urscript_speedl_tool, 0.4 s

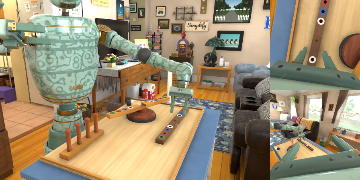R -289 18 694, 98 7 20, 22 -34 -92, 110. L 219 389 984, -16 94 -30, -89 0 46, 52. Base. Camera 1230, 0 27 96, 100 -1 0

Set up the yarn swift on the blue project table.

speedl(in_tool([0.000, 0.000, 0.000, 0.00, 0.00, 0.00]), a=5) # right
rq_move(0) # right
speedl(in_tool([-0.015, 0.001, 0.077, 0.00, 0.00, 0.00]), a=5) # left
rq_move(134) # left
set_base([0.000, 0.000, 0.000])
